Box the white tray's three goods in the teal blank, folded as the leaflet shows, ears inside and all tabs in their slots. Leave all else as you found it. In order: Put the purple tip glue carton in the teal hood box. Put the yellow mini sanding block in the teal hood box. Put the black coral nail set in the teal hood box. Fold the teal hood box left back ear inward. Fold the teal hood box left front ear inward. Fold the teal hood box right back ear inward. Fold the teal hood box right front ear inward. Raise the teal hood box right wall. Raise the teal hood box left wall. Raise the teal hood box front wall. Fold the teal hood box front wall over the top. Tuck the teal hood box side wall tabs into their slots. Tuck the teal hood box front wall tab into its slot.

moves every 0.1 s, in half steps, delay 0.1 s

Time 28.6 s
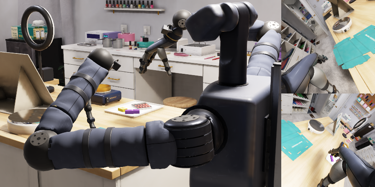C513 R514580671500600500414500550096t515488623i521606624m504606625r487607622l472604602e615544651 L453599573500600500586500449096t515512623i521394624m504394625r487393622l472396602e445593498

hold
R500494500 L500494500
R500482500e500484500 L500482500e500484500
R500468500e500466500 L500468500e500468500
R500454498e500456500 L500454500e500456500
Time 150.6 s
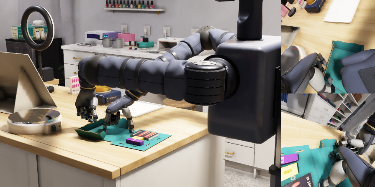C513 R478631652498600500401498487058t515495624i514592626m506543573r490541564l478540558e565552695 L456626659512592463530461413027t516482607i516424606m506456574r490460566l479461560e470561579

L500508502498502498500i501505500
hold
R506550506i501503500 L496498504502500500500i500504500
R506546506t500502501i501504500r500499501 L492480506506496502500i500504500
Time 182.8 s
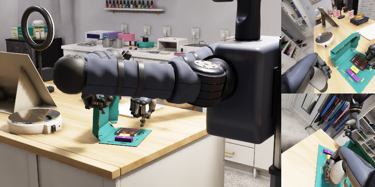C513 R502621655487598488434483427000t521544580i517548624m506543574r490540567l478539560e595560707 L464602619523594524584494446000t521456580i517452624m506457574r490460566l478461560e461553514

R495466582493550476500 L446504514510490488500i500502500
R493464582493550476500 L482500503
R484466576491550476500 Li500501500
R464466569489548478500e472464491 Li500499500
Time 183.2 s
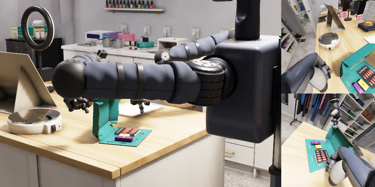C513 R501614673501599485409494458000t521544580i518548625m506543574r490540567l478539560e597552707 L454603622527591531587491451000t521456580i517453624m506457574r490460566l478461560e461554514

R430468554483546481500e442472486 L500502500
R403470541476548485500e419488481
R389472533474548485500e407496473 Li500498501
R395474529476544487500e407498467 Li500498501
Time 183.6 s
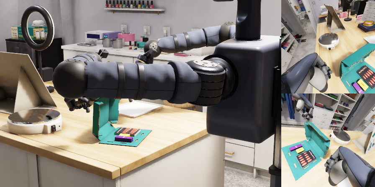C513 R481606684506594465400506498000t521544580i518548625m506543574r490540567l478539560e581548702 L454603622527591531587491451000t521456580i518454624m506457574r490460566l478461560e461554514

R435484516486526494500e443498476
R480496505
R500500502500502502500
hold
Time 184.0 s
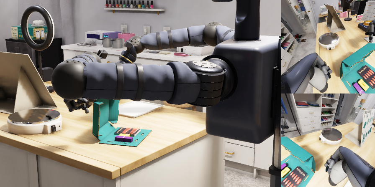C513 R473604686504591459401509509000t521544580i518548625m506543574r490540567l478539560e574548699 L454603622527591531587491451000t521456580i518453624m506457574r490460566l478461560e461554514

hold
hold
R500502498
R500500498
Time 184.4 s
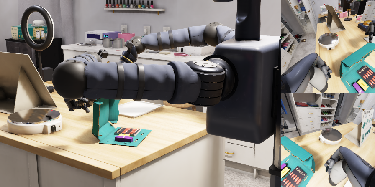C513 R473604686504591459401509509000t521544580i518548625m506543574r490540567l478539560e574548699 L454603622527591531587491451000t521456580i518453624m506457574r490460566l478461560e461554514

R500500498
L500502500
hold
hold
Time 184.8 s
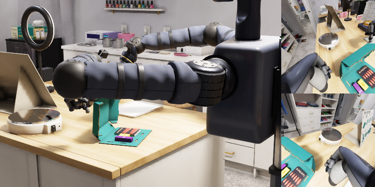C513 R473604686504591459401509509000t521544580i518548625m506543574r490540567l478539560e574548699 L454603622527591531587491451000t521456580i518453624m506457574r490460566l478461560e461554514

R506498484 L512498512
R513494466 L523498525
R515494462 L529500527
R515496462 L531502523
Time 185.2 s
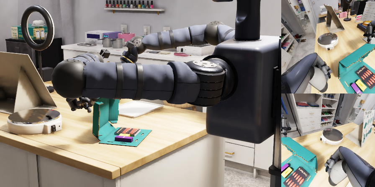C513 R475603680504591459401509509000t521544580i518548625m506543574r490540567l478539560e576546700 L458603626527591531587491451000t521456580i518453624m506457574r490460566l478461560e460554518

R521502469 L536506513
R529510475 L536510501
R533514479 L538514497
R533518481502500500500e522486505 L536518497498502502500i499499500e500498510
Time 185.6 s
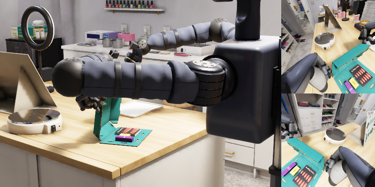C513 R479604675504591459401509509000t521544580i518548625m506543574r490540567l478539560e581545701 L465605628527591531587491451000t521456580i518453624m506457574r490460566l478461560e459555521

R531522481504500498500 L534522497
R529522483504500498500 L532522497496500502500
R529526483506500500500i499501500 L532524497496498504500
R526526485508502502500 L530526497494498508500
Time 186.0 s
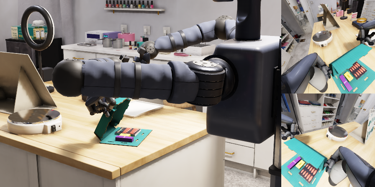C513 R487610671504593462401508510000t521544580i517547624m506543574r490540567l478539560e585542702 L473610627525592529587492451000t521456580i518454624m506457574r490460566l478461560e458555524

R526530487510504502500e512488500 L528530497494496508500
R524532487512504504500e512496502 L526530497494496510500
R522534487512504504500e508500502 L524532499492494510500
R520534487514506502500e504504502 L524534501490494512500i499496501
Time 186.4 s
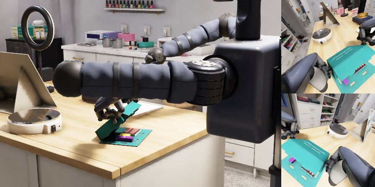C513 R492617668500595470401504514000t521544580i518545624m506543574r490540567l478539560e587540702 L479617626517595524589495455000t521456580i518455624m506457574r490460566l478461560e458557531

R516536485518508503500e496510502 L522536503488492514500
R510536484522510503500i499504501e488520502 L518536507486490514500
R506528488514506502500 L512528504490494510500i499495502
R504520492506502502500 L508520502
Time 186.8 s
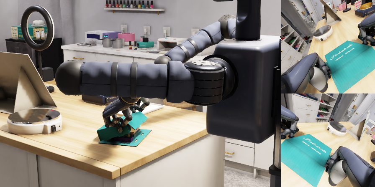C513 R495624667497598483402500520000t521544580i518546624m506543574r490540567l478539560e587543703 L482624626507598517592500460000t521456580i517454624m506457574r490460566l478461560e458559542

R502516494504500500500i499505501 L506516500496500502500i499495502
R500514496506500498500 L502514500494500502500i499496501
R500510496508500498500i499504501 L500512502492500504500
R500508498508500498500i499504501 L500508504492500504500i499498500
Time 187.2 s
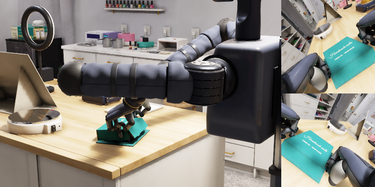C513 R496627666497599487402500520000t521544580i517547624m506543574r490540567l478539560e586545703 L483627626505599513592500460000t521456580i517450625m506457574r490460566l478461560e458560545

R498504498 L500504504i500499500
L500502502i499500500
Ri499505501 Li500501500
R498500498
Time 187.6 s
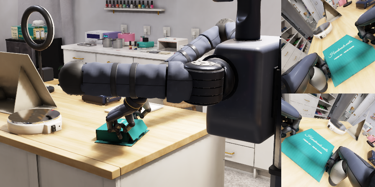C513 R496627666497599489402500520000t521544580i517547624m506543574r490540567l478539560e585545703 L483627626504599511592501460000t521456580i517449625m506457574r490460566l478461560e458560546

Ri499505501 Li500502500
Ri499505501 Li500502499
R500500498504500498500i499506501 L502502502496500500500i500501500
R500502498506500498500 L502502502494500502500i500501500
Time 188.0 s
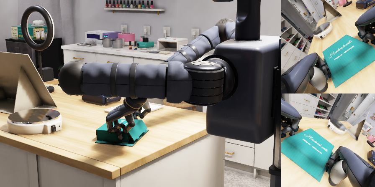C513 R496627666497599489402500520000t521544580i517548624m506543574r490540567l478539560e585545703 L483628626504599510592500460000t521456580i517452624m506457574r490460566l478461560e458560547

R498502498504500498500i498507502
hold
Ri499505501
R498502500
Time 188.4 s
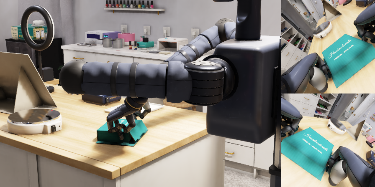C513 R496628666498600491402500520000t521544580i517552626m506543574r490540567l478539560e584545703 L483628625503600508592500461000t521456580i517452625m506457574r490460566l478461560e458560548

Ri500500499
Ri500501500
Ri499500500 L498500502498500500500
R498502498502496498500 L500500502498496500500
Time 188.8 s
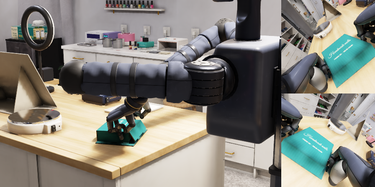C513 R496628666498600491402500520000t521544580i517551625m506543574r490540567l478539560e584545703 L483628625503600508592500461000t521456580i517452624m506457574r490460566l478461560e458560548

R498504498504492498500i500499500 L502502504498494502500e503496518
R498504498 L502504504496496502500e502494516
R498504498502496500500i500499500 Le502494510
R498504496i500499500 L500502504
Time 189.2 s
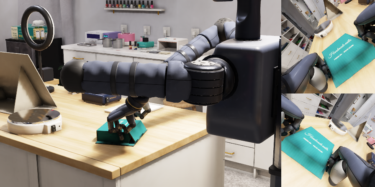C513 R496628666499600493401500517000t521544580i517551625m506543574r490540567l478539560e584545702 L483628625502600506593500464000t521456580i517452624m506457574r490460566l478461560e459559551

Ri500498500
hold
hold
Ri500499500
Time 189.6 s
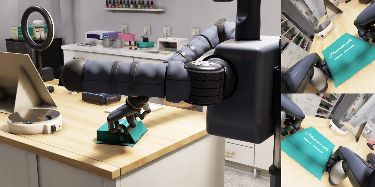C513 R496629666499600494401500516000t521544580i517548625m506543574r490540567l478539560e584545702 L483628625502600506593500464000t521456580i517452624m506457574r490460566l478461560e459559551

Li500499500
R500500498 L500500502
R502500498500502498500 L498502498500506500500
R504500500502504498500 L496500492502506498500i499497501
R506500502502504500500i500499500 L495498482506504496500i499496501
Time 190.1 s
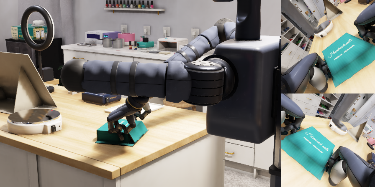C513 R496629666499600493402500518000t521544580i517548625m506543574r490540567l478539560e584545702 L483629625502600506592501461000t521456580i517452624m506457574r490460566l478461560e458559549

R508500508498504500500 L489482480508510496500i499500500
R508496516494502500500 L481458481506522496500i500502500
R503482524492492502500i500501500e532502509 L474442485504532496500
R497460524492476502500e536490507 L474438487504536498500
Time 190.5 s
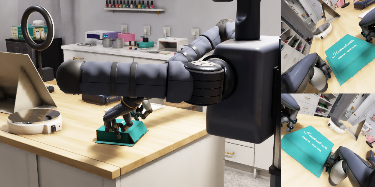C513 R498627669499600490401500517000t521544580i517546624m506543574r490540567l478539560e588546704 L479621621507599511585500448000t521456580i517452625m506457574r490460566l478461560e458555534

R493444526494466500500e532490505 L480452491504528498500
R489436524496464500500i500502501e526498505 L490478496502514498500
R491452518496472500500i500502501e514502502 L496494500500504500500
R498478510498486500500
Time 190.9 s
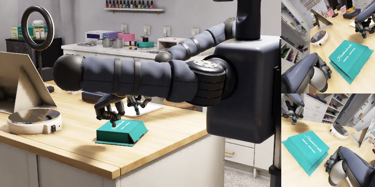C513 R496616674501599487400500495000t521544580i518546624m506543574r490540567l478539560e593545705 L477614620509599511578500437000t521456580i517453624m506457574r490460566l478461560e458552526

hold
hold
R500500498
hold
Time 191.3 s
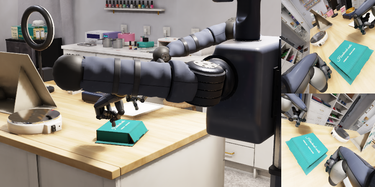C513 R496614674501599486400500492000t521544580i518547624m506543574r490540567l478539560e594545705 L477614620509599511578500437000t521456580i517453624m506457574r490460566l478461560e458552526

Ri500501500
Rt499501508i498509503
Rt498492529i497528504
Rt495468542i497541503
Rt495449532i499546498l501500500
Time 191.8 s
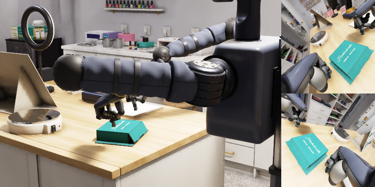C513 R496615674501599486400500492007t519535610i515570629m506543574r490540567l478539560e593545705 L477614620509599511578500437000t521456580i517453624m506457574r490460566l478461560e458552526

Rt497456513i500536495
Rt499474500
Rt499489498
Rt500495499
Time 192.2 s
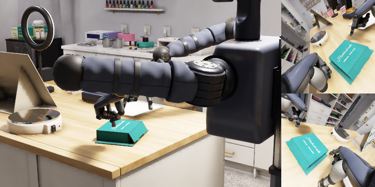C513 R496615674501599486400500492069t515491624i515605624m506543574r490540567l479539560e593545705 L477614620509599511578500437000t521456580i517453624m506457574r490460566l478461560e458552526

hold
R500500496500498502500t500509501i500496501 L498502506500504500500
R503502480502498510500t500512502i500488502 L487502532498520502500
R505504462503496518500t500513501i500488501 L476504557496540506500
